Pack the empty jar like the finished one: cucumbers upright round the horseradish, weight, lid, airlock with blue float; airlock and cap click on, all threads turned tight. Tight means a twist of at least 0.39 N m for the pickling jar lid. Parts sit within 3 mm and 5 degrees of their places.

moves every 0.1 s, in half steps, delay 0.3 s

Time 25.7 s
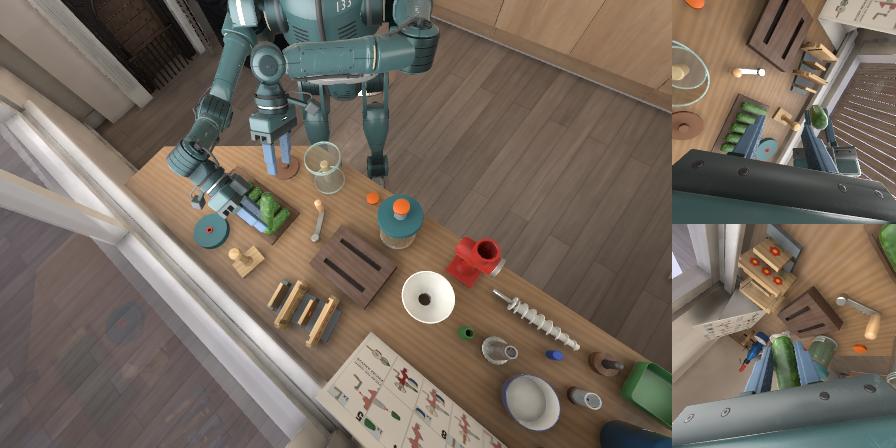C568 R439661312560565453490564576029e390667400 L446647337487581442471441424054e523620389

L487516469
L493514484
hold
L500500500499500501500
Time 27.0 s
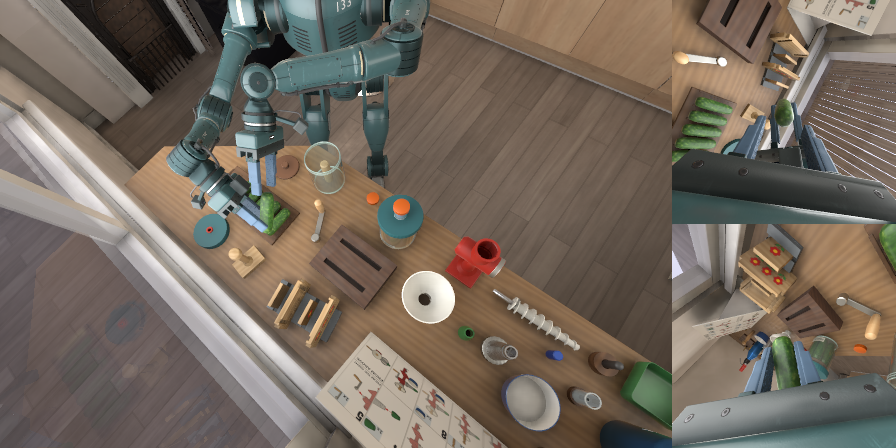C568 R439661312560565453490564576029e390667400 L441650324485573433476432431050e517624388

L497510491
L499504496500502500496
hold
L500500500500500500496
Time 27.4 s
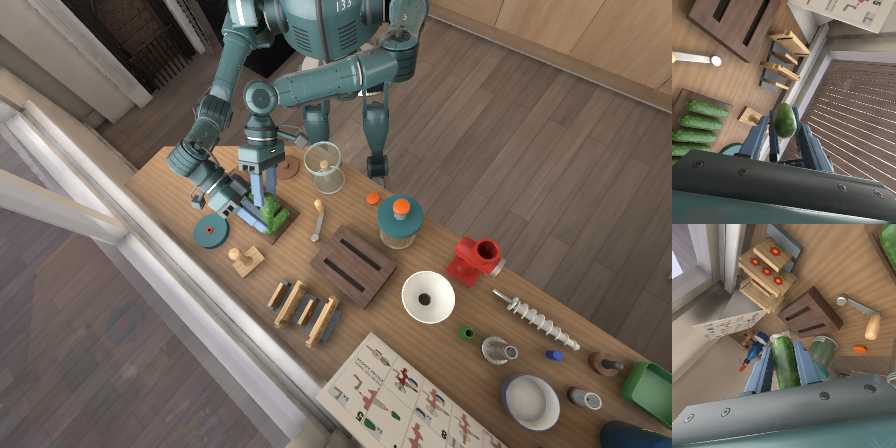C568 R439661312560565453490564576029e390667400 L440654321485572432476431432042e515627388

hold
L500500500500500500496
hold
L501500501500500500496
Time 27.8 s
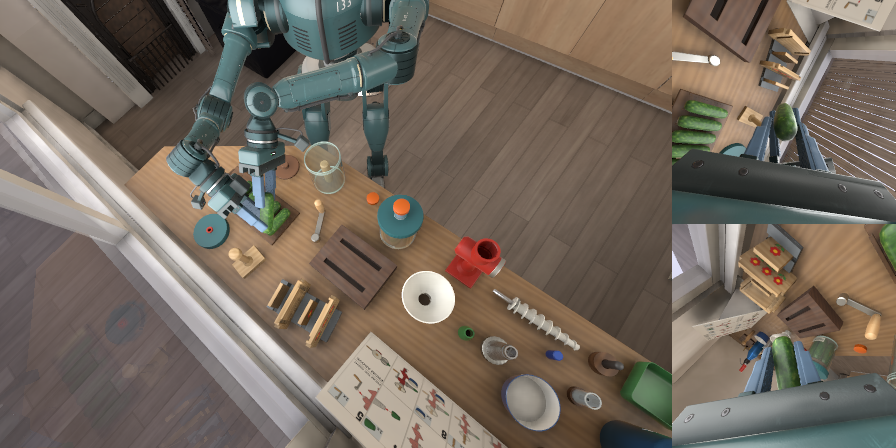C568 R439661312560565453490564576029e390667400 L439654320484572432476431432034e515627388

hold
L500500500500500500496
hold
hold
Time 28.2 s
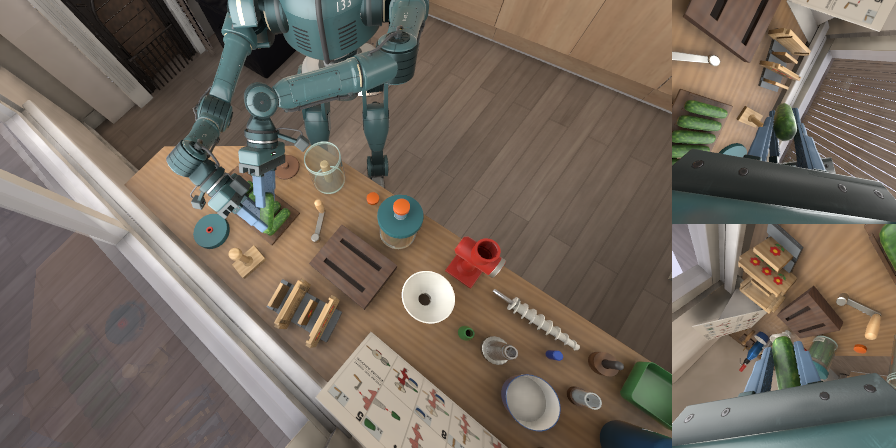C568 R439661312560565453490564576029e390667400 L439654320484572432476431432029e516627388

hold
R500500500500500500515
hold
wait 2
R489496503
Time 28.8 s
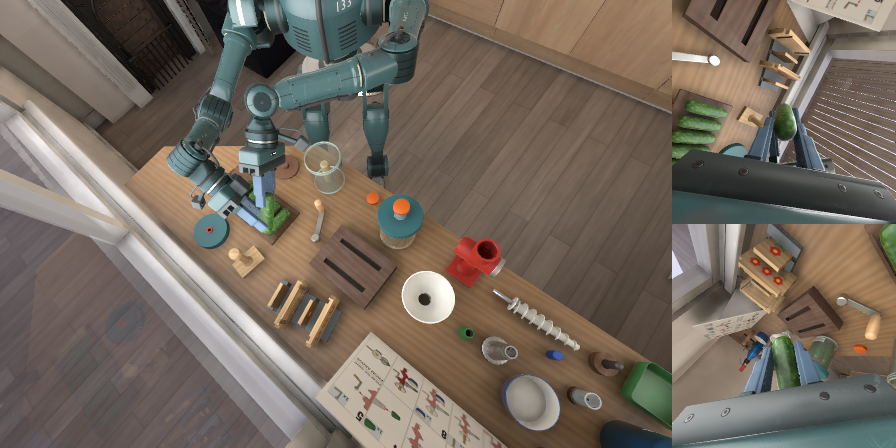C568 R439661312560565453490564576037e390667400 L439654320484572432476431432029e516627388

R467492506
R452496516500498508500 L503492509501500499500
R447514531500496520500 L508482523
R454530541501494530500 L522482540509498497500
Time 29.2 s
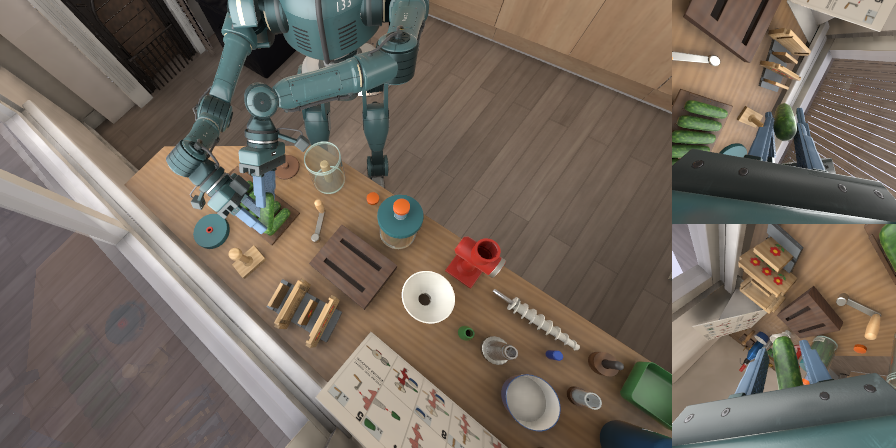C568 R437661312560565453490564576044e388667400 L440654320484572433476431432029e515627388

R461540546501494535500 L537496556520494495500
R466544549499494537500 L544510566528492492500
R466546549499494537500 L549522572533492491500
R466546549499494537497 L552528575536492491500
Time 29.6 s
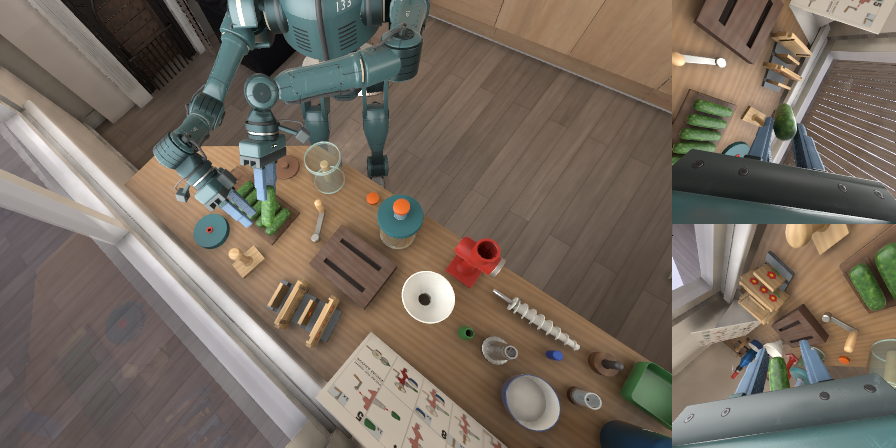C568 R426665319550574454478562575044e381668404 L443652326486575436476435428029e520624388

R468544547499492537500 L553530576538492491500
R468544547501492538500 L555530578540490490500
R466544546501494538500 L555528578538490488500
R465542547499494537500 L555526578537492490500e534498501
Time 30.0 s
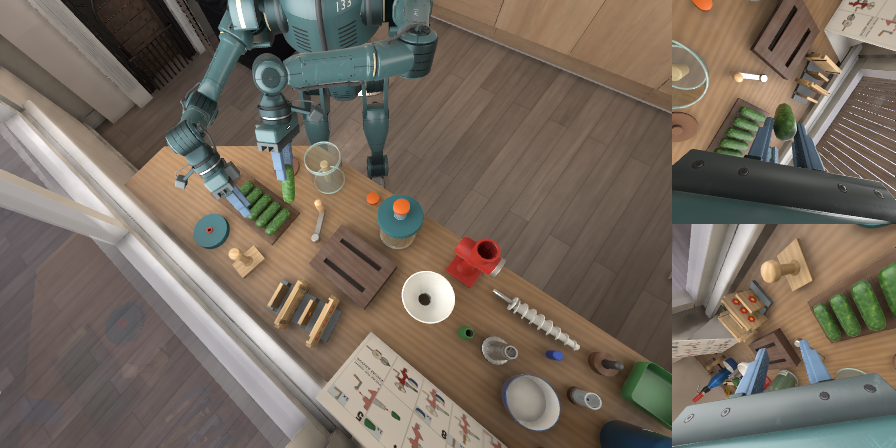C568 R419675329530584454459554573041e373672411 L453656342494589455477455414029e527625387

R465542547499494537500 L553526579537492490500e538486505
R465540547499494540500 L548522570534492489500e537478509
R465540547501494538500 L537518556528494492500e528478509
R465540547499494537497 L523512536520496495500e518484507
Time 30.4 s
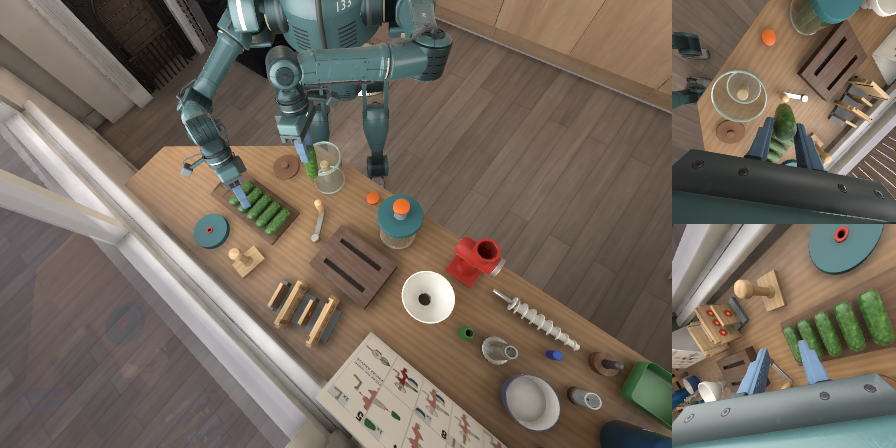C568 R412684339507588454442541570041e366673417 L465662358503598481480482404029e535624387

R466540546499494537500 L510504516
R466540546501494538500
R466538546501494538500e471482525
R468534545499494534500e473478523
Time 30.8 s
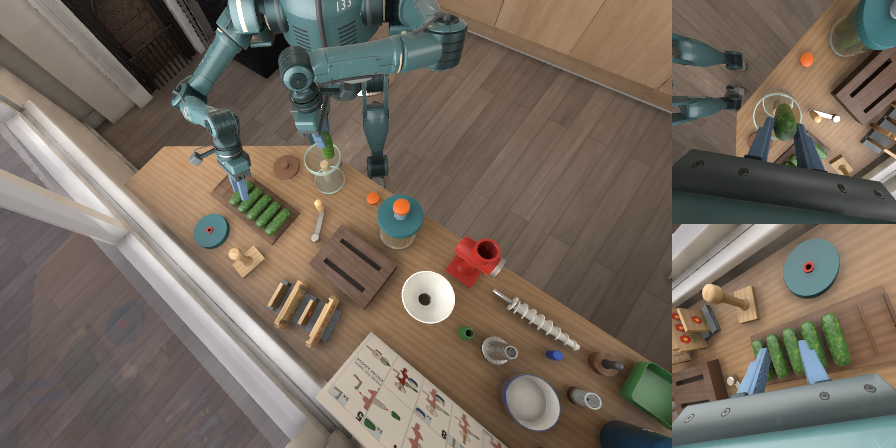C568 R404693349484587452430524567038e361674423 L471665369509600498484500401029e538621389

R472528538499494528500e480484519
R482522525500496520500e488490511 L500500500
hold
R499502501
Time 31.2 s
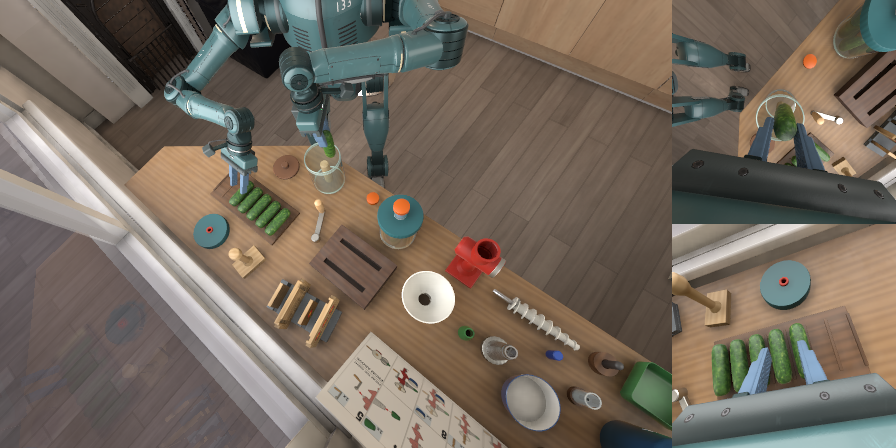C568 R397701358464579451423505564038e355671428 L471665369509600499484500401029e538621389

hold
hold
hold
R493514493501508501500e504496493 L503520500e507498502
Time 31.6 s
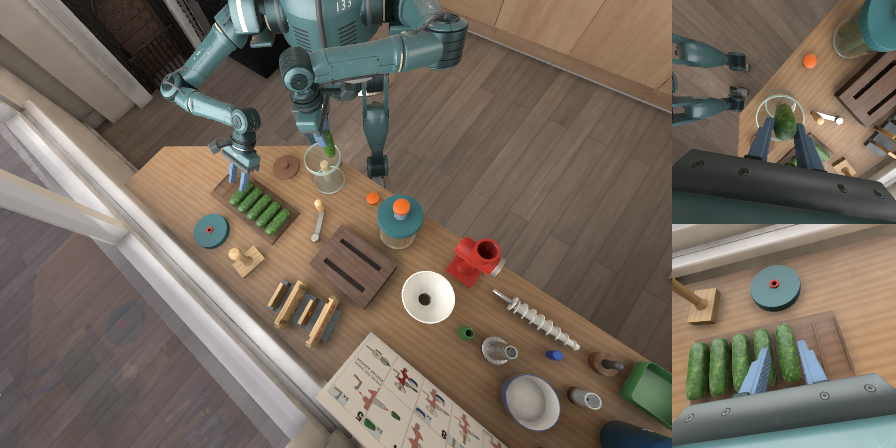C568 R396703360460577450422501563038e355671429 L471665369509600498484500401029e538621389

R483526485501514501497e507494487 L506542500501500501500e513498502
R481530483501514501500e506498489 L506554497e513508499
R482528484500512500500 L503558497
R485524487 L500560500
R488520490 L499560501
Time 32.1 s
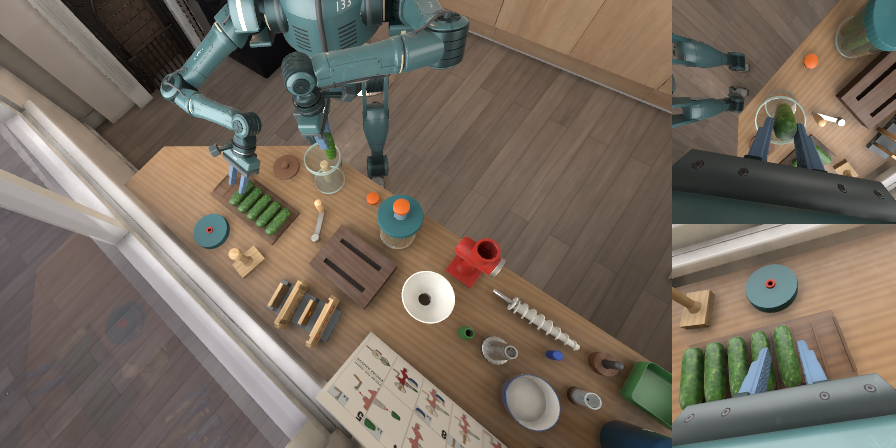C568 R394706358456577453427499568035e356670427 L472671369508600499484500401029e540622389

R489518491 L500558500
R489516491 L500558500
R490514493 L500558500
R492512494500500500496 L500558500
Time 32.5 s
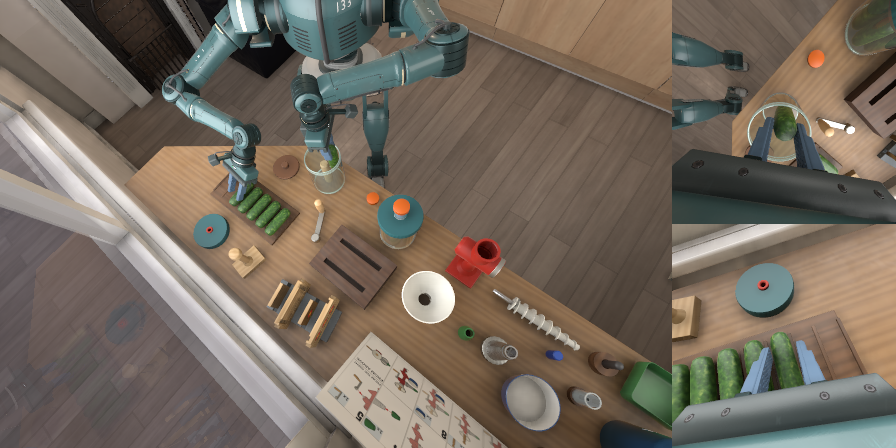C568 R391711356455577455429500571035e356671427 L472684369508600499484500401029e540628387

R494508497 L500552500
L500542500
L500522500
hold
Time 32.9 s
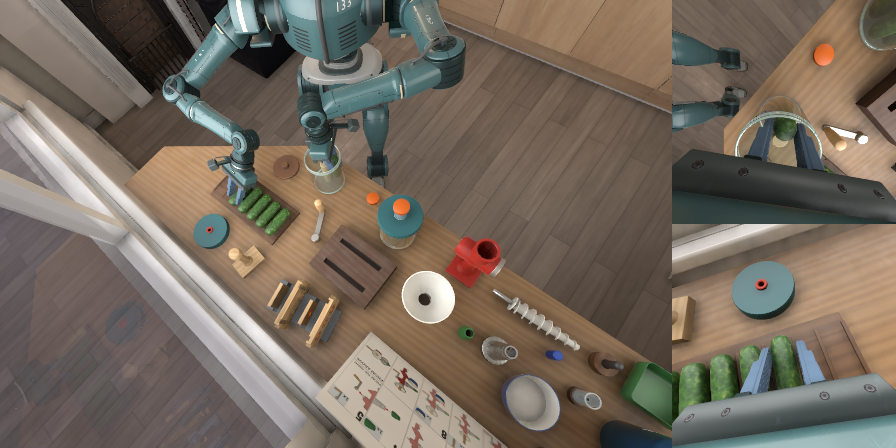C568 R389714354454577455429499571035e356672428 L472697369508600499484500401029e540634386

R500500500500500500496 L500500500
hold
R500500500500500500496
hold
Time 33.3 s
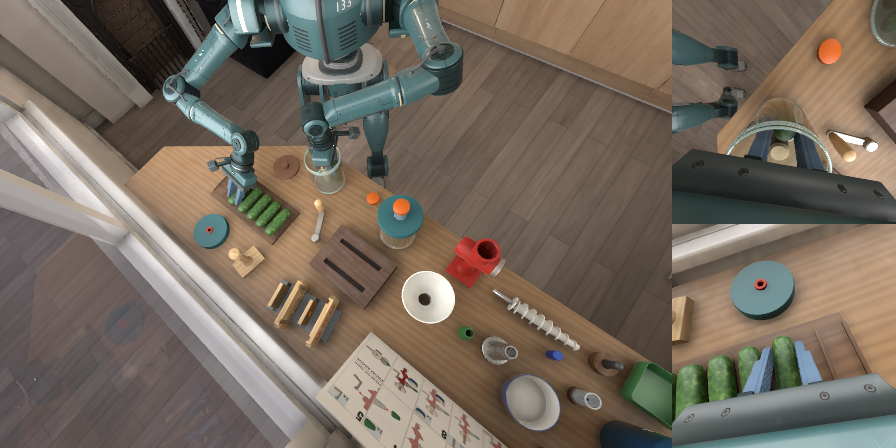C568 R389714354455577455429500571030e356672428 L472701369508600499484500401029e540635385

hold
R501480499500500500506 L501502501
R503458497 L501504501500502500500
R509444492500502494500 L501504501
R516442485499502487500 L501504501500500500510
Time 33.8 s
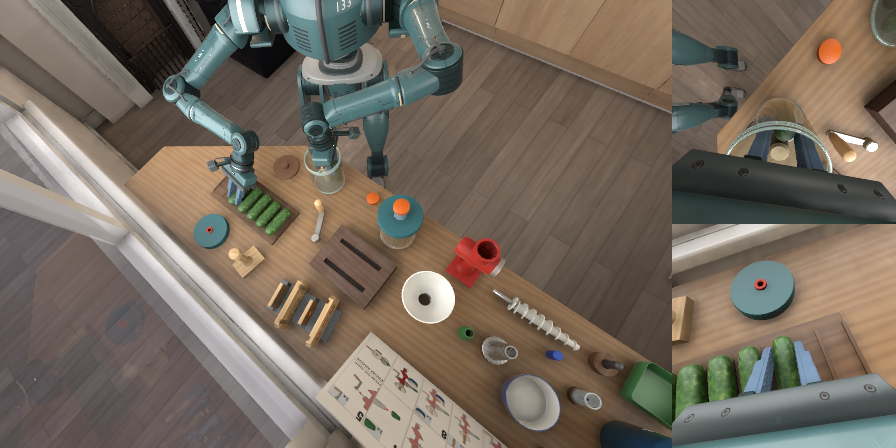C568 R389713354455577455429500571029e356671428 L472701369508600499484500401029e540635385

R529446475499502476500 L500504500500500500504
R540454464499504467500
R546460459499504465500
R548462460499504465500
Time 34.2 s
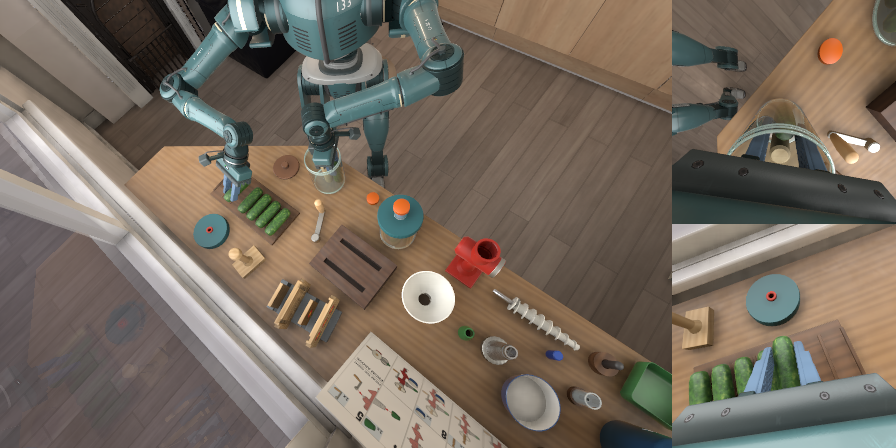C568 R392701351462581455430506571029e357668425 L472702369508600499483500401033e540636385

R546464461498504466500
R548464460497504465500 L500496500
R548464460498502463500 L500484500
R548462460498502463500 L500468500
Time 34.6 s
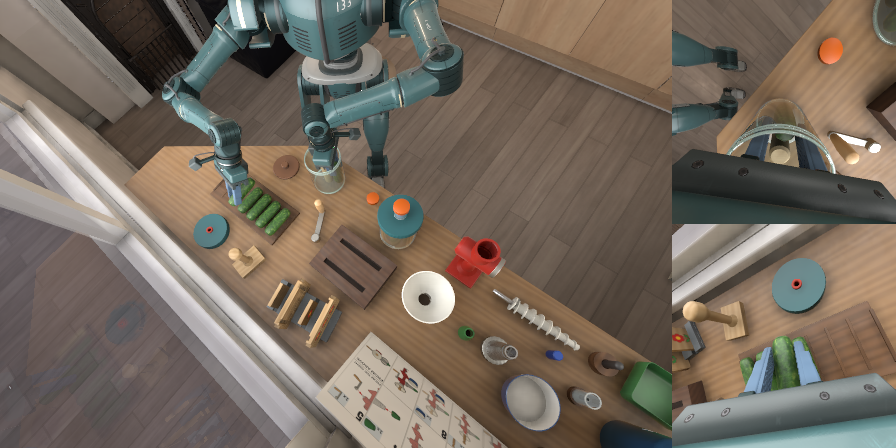C568 R402693343482588456436524573029e361667419 L472702369508600499483500401033e540636385

R545462460499504465500 L500452500
R545462460499504465500 L500440500
R548462460498504463500 L500424497497500500500
R548460460497504465500 L495412491496500501504
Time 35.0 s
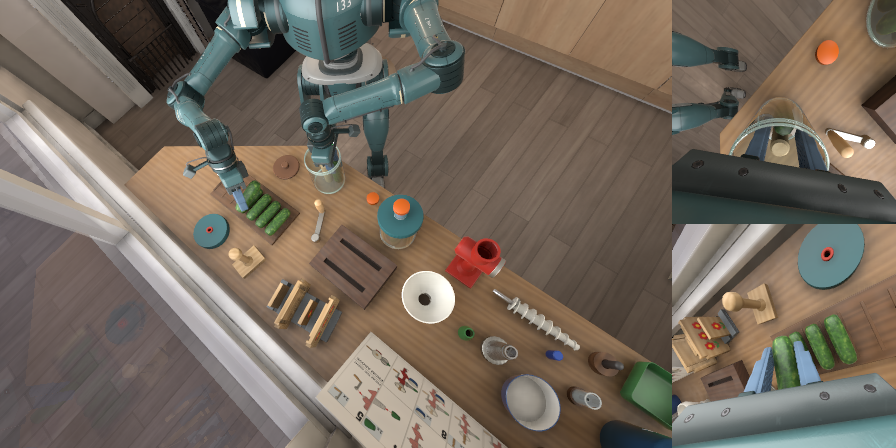C568 R412685334506590456446540575029e367666413 L472696369508600499483500402033e541633386

R546458459498504466500 L478414474486502503500
R545460460499504465500 L461426454474506505504
R545462460498504463500 L453434442467508509500
R545460460498504463500 L452438438466508511503
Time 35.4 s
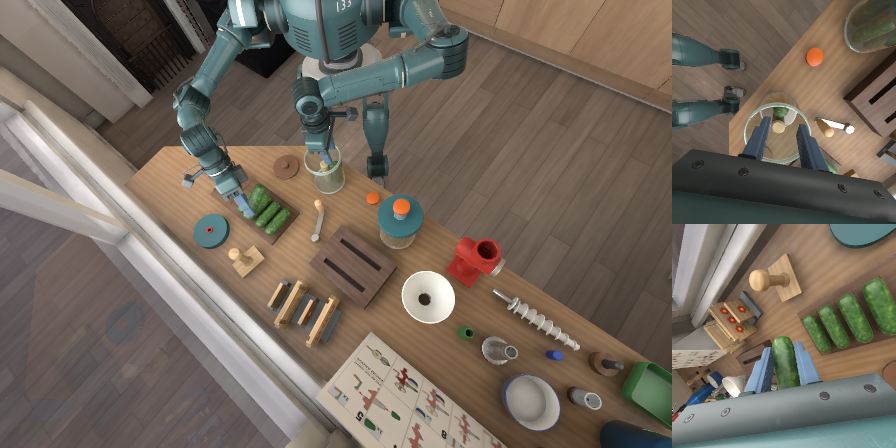C568 R423676326528585455461553575029e373665408 L471678366507600494482495402037e539624388

R546456459499504465500 L452438438464506509500
R543458461498504466500 L450436439466506508504
R538466467498504472500 L450436439464508509500
R527472474498502477500 L450436439464508509504
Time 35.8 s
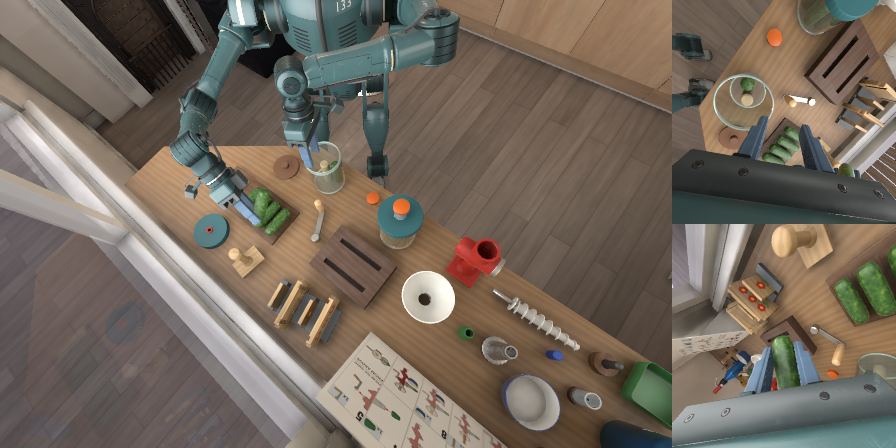C568 R432667317549575455478561576029e380664403 L460665353500595469478470407044e533618390

R517482486499502487500 L450434439464508509500
R504496496500502494500 L452436441467506509500
L456454442470506509500
L463476444476506507500
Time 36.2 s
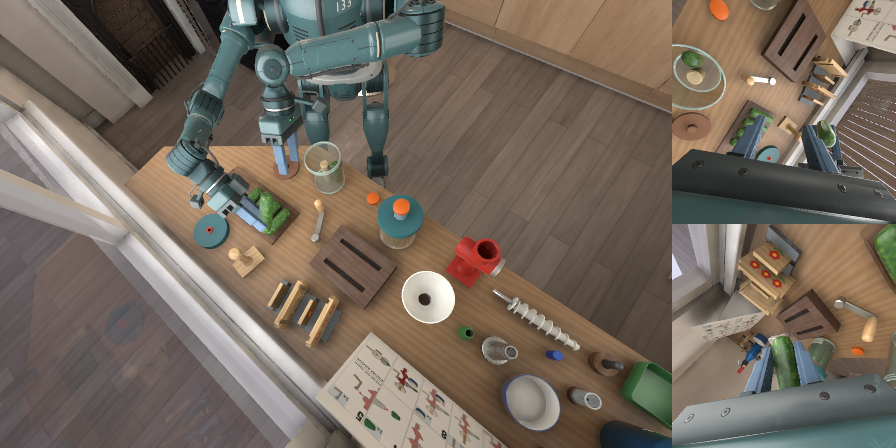C568 R439661312560565453490564576029e385663400 L450651340492584447476446419052e525613392

R500500500 L473500454486504503500
L484514469494500503503
L493514484
hold
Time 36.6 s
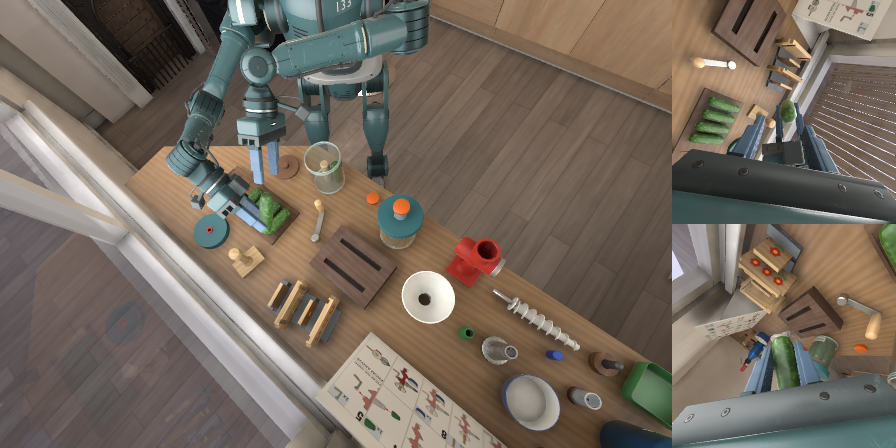C568 R439661312560565453491564576029e385663401 L442645328486574434476433430052e519614392

hold
hold
hold
L497512491500502500496
L496524482499502501500
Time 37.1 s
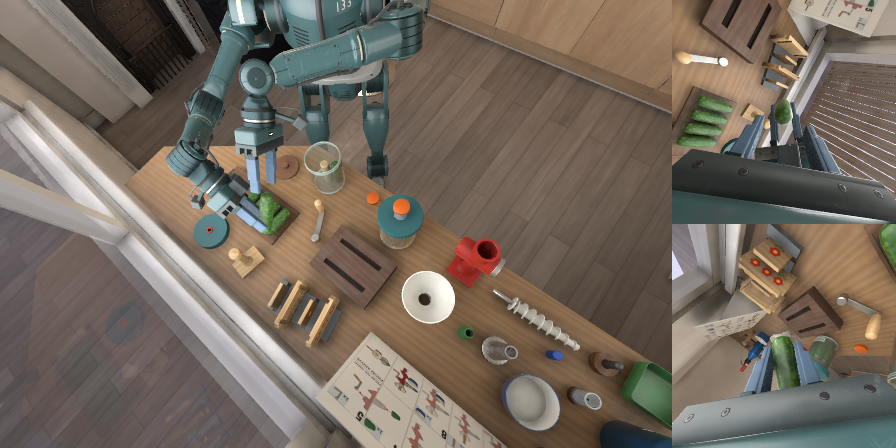C568 R439661312560565453491564576029e385663401 L441646326486573433476432431055e518615392

L493528479499502501496
L495526480
L495522483500500500496
L496518484500500500500
L496510490500500500496
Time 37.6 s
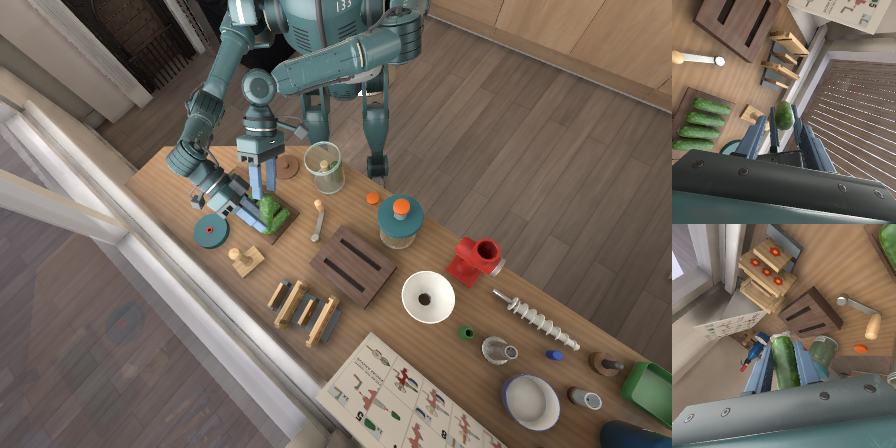C568 R439661312560565453491564576029e385663401 L440651323484572433476431431048e516618391

hold
L499500501500500500497
hold
L500500500500500500496
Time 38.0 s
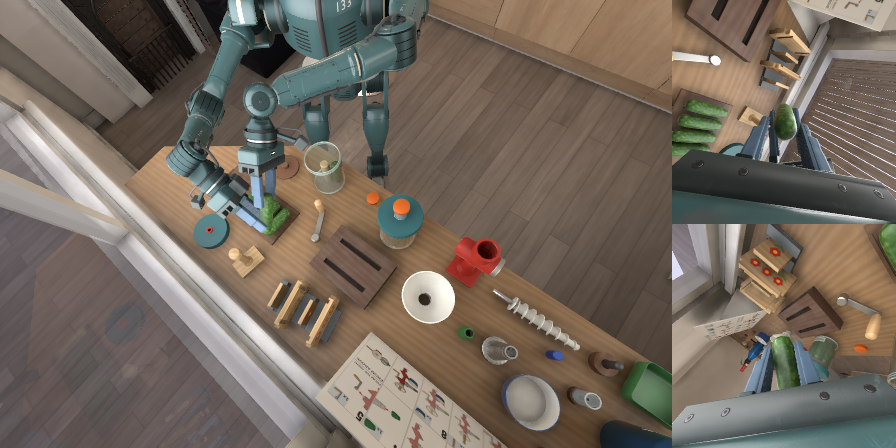C568 R439661312560565453491564576029e385663401 L439654320485573433476431431040e515620390

hold
L500500500500500500496
hold
L500500500500500500496
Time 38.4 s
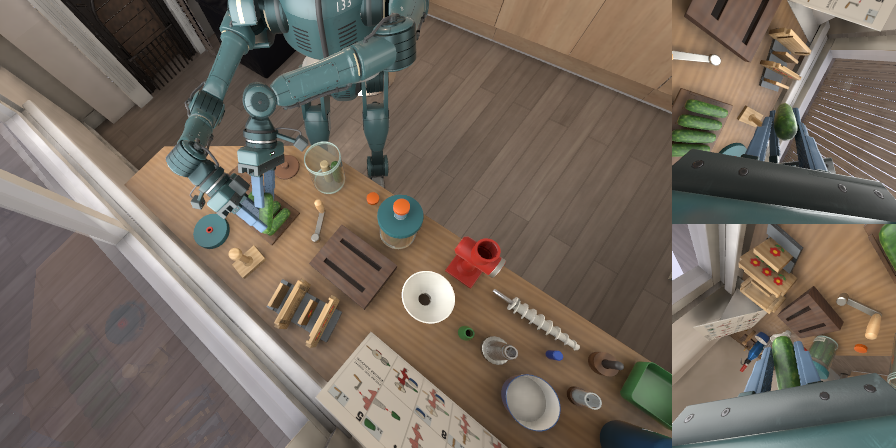C568 R439661312560565453491564576029e385663401 L439654320485573433476431431033e515620390

hold
hold
hold
L500500500500500500506
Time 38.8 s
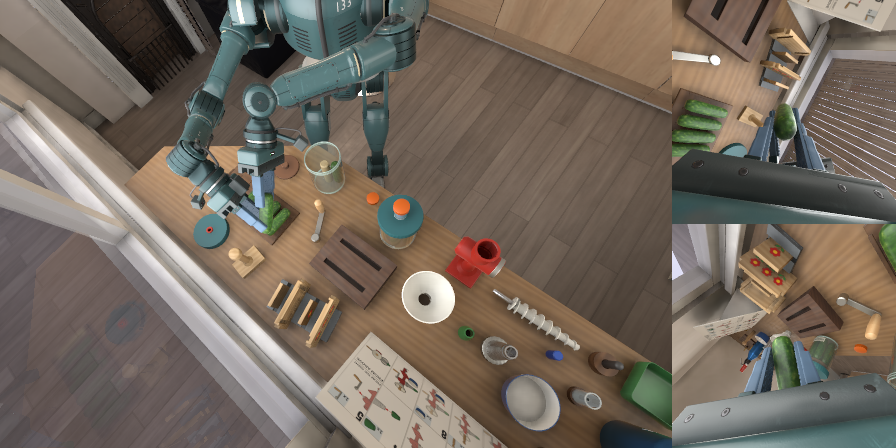C568 R439661312560565453491564576029e385663401 L439654320485572433476431431029e515620390

hold
hold
R500500500500500500515
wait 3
R489496503
R469490505499498501500
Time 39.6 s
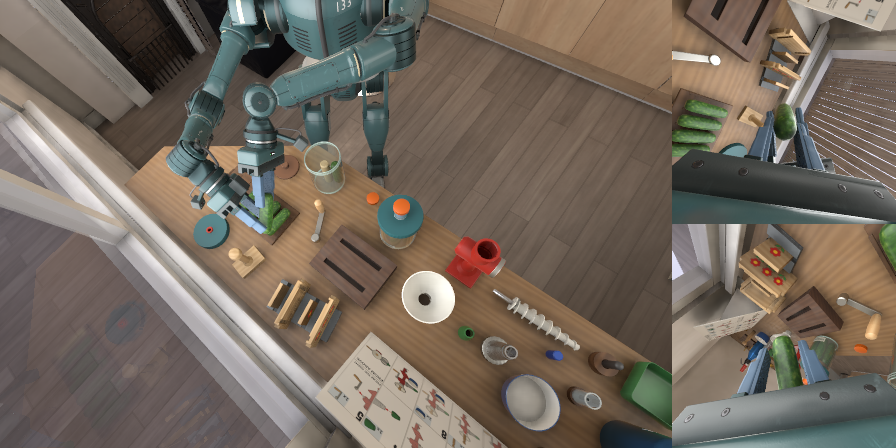C568 R439661312560565453491564576044e385663401 L439654320485573433476431431029e515620390

R456492512496494507500 L503492509500502500500
R454502519491488514500 L507480521500504500500
R463510525487482521500 L511478529502510496500
R475516526484480524500 L513486531502520490500
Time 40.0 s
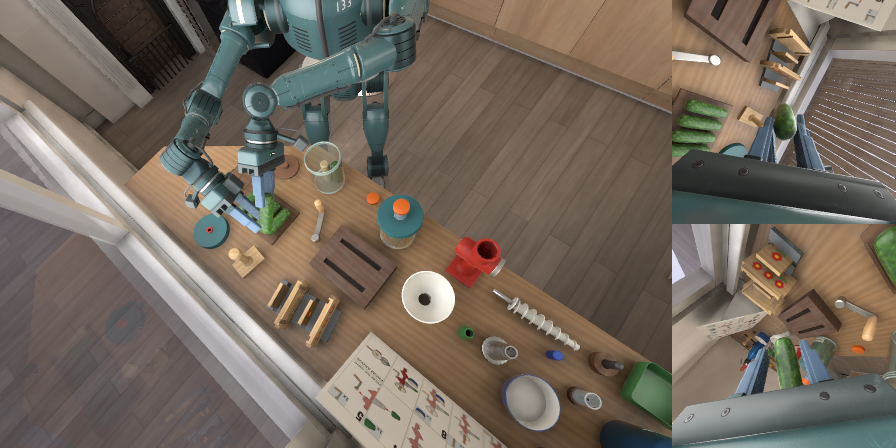C568 R433660313559565453488565575044e382663402 L439654321484573433475431431029e515620390

R482522525482478525500 L513498531503528486500e534486501
R482524525484478527500 L511506529505532485500
R482522525484478527500 L511508526505532485500
R482520525482478525500 L511510526505532485500
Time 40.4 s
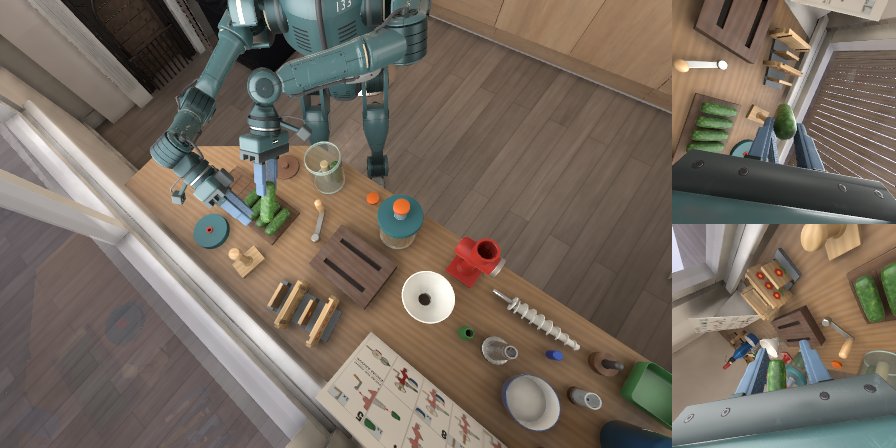C568 R427663318555569453467569564044e376664406 L442651327480575436462434435029e522617390

R482522525482478525500 L511510526502534484500
R482522525482478525500 L511510526503534483500
R482520525484478527500 L511510526505532485500
R481520524484478527500 L512510524505532485500
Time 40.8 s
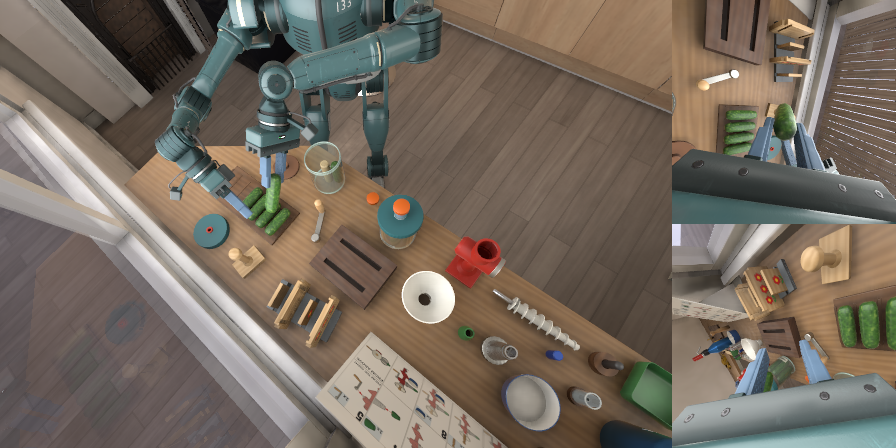C568 R423668323548573452444568547044e371667410 L444653333474579444440442445029e528617390

R481520524482476525500 L511510526505532485500
R484520524482476525500 L511510526505532485500
R484520524482478525500 L511512526505534485500
R482520525484478527500 L514510526505534485500
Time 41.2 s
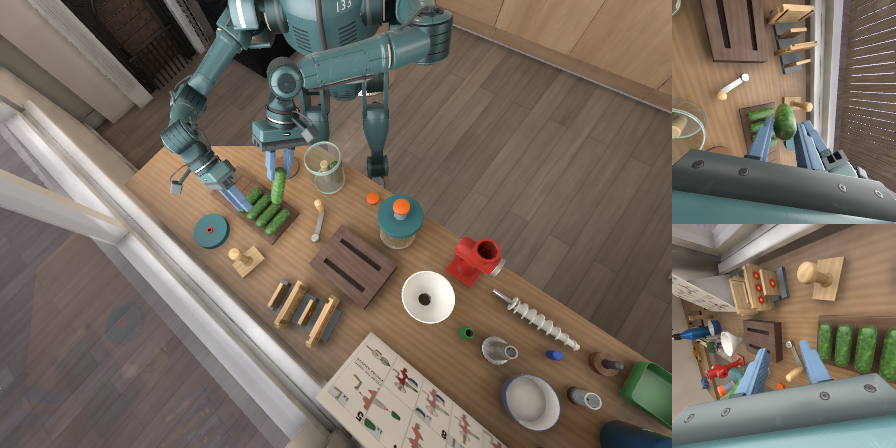C568 R419673329542575449425560528044e365668415 L446655338471584454422451460029e532618389

R481520524484478527500 L514510526503532486500
R481520524482478525500 L514510526503532486500
R482520525482478525500 L514510526503532483500
R484518524482478525500 L514510526503532483500
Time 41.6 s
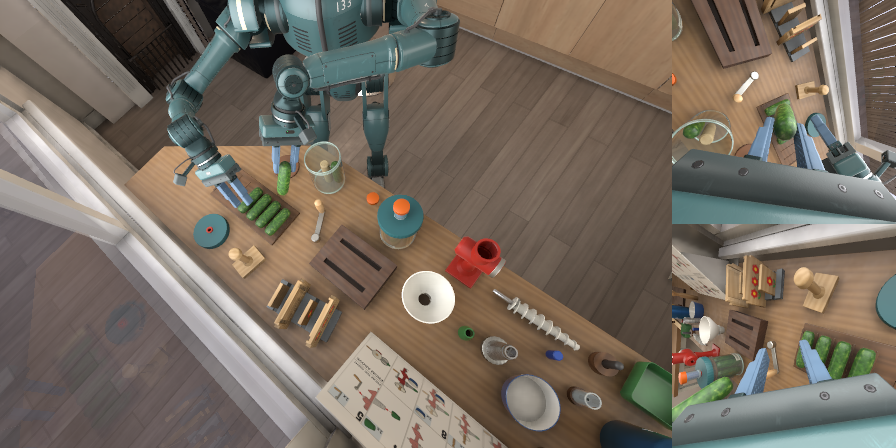C568 R415677334536576446412547507044e360669421 L449657344471588464410462480029e535619389

R483520522484478527500 L514510526505532485500
R483520522484478527500 L514510526505532485500
R482518525482478525500 L514510526505534485500
R482518525482478525500 L514510526505534485500
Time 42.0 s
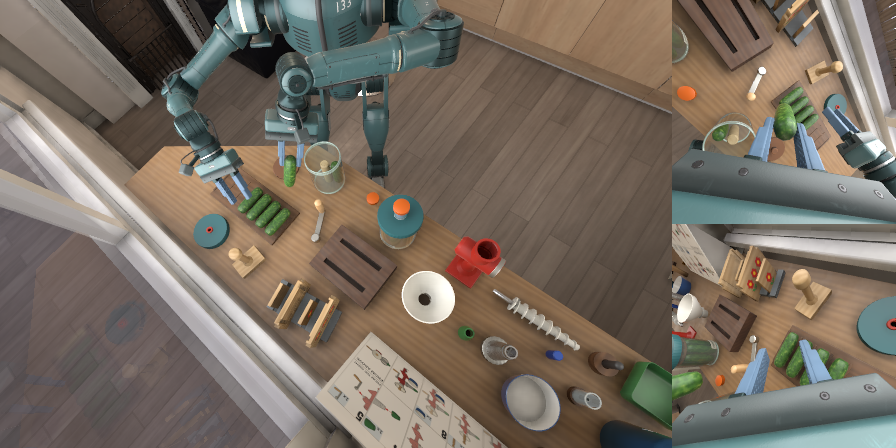C568 R412681339530575441405528487044e355670429 L452660350474593473404473502029e536620389

R484518521484480524500 L515510524505532485500
R487516518487482521500 L515510524503532483500
R491510514491488514500 L514510526503532483500
L514508526505532485500
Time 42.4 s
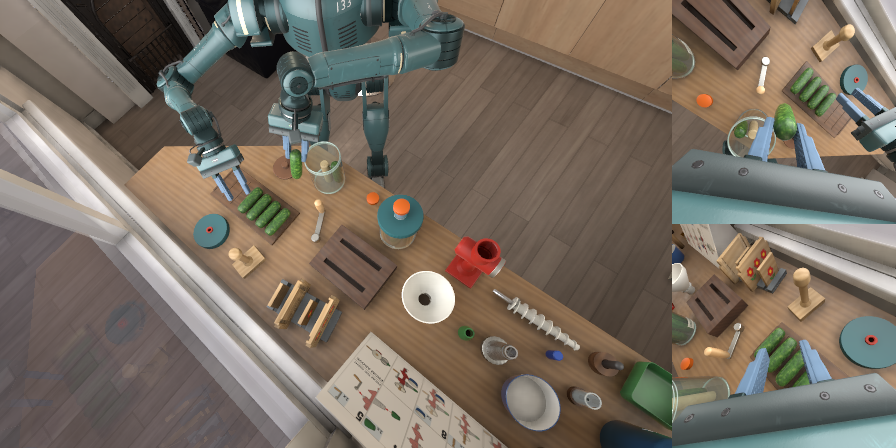C568 R408685344526572436405508470044e350669437 L455662355479596482405484525029e537621388

R500500500499498501500 L516508526505534485500
L518510524503534486500
L515508522503530486500
L512506519505524487500
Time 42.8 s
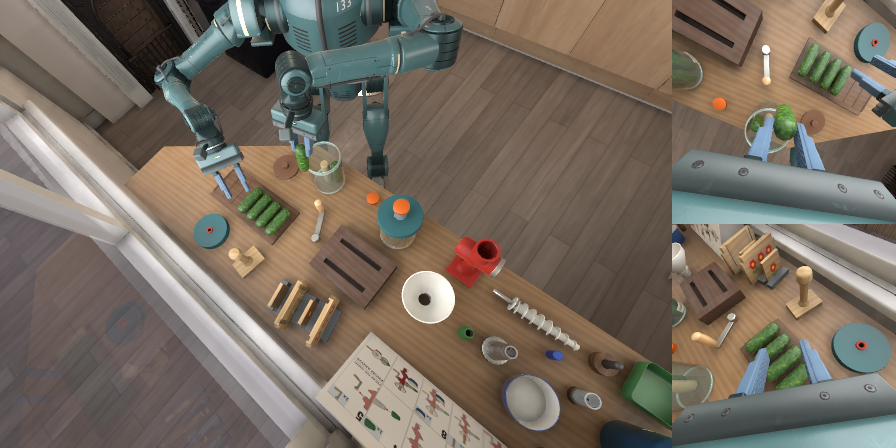C568 R407687345525571434407500464044e348669439 L458664361487599490412494548029e536621388

L507504513503516492500
L503502506500508497500
R500500500
L500500500500500500500
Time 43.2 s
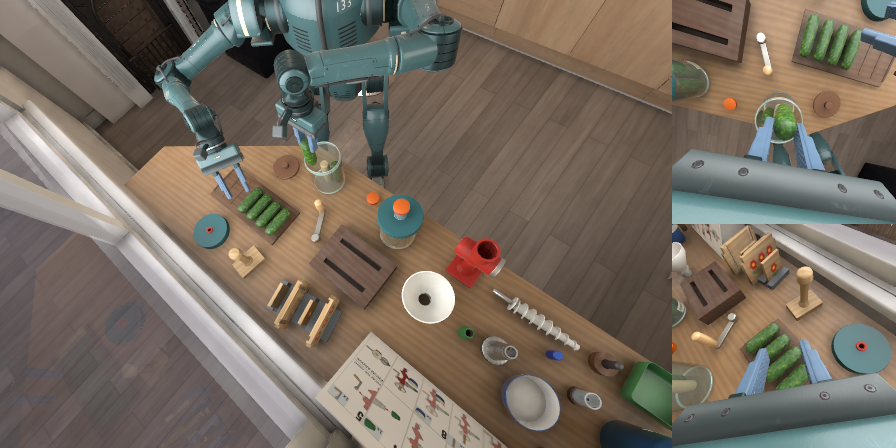C568 R407687345525571434407500464044e348669439 L461665365494600494422499563029e535622388

hold
L500500500
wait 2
L499520499499500499500
L500542497
L500556497
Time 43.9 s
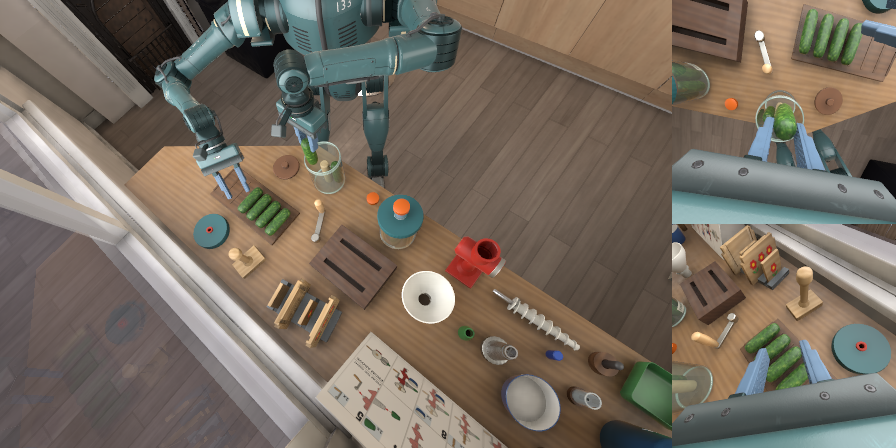C568 R407687345525571434407500464044e348669439 L461665365494600494423500564029e535622388

L500558497
L499560499
L500560500e500520494
L500558500
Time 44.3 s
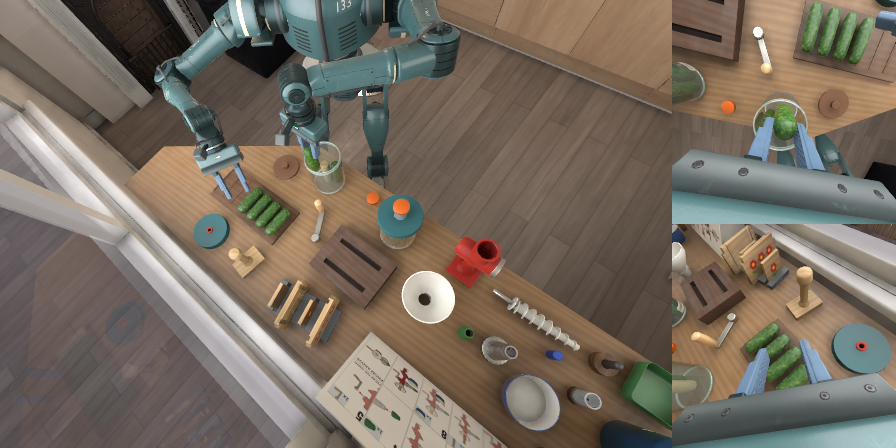C568 R407687345525571434407500464044e348669439 L461676364495600493423501564029e536627387

L500558500500500500500
L500560500
L499556501
L500550500
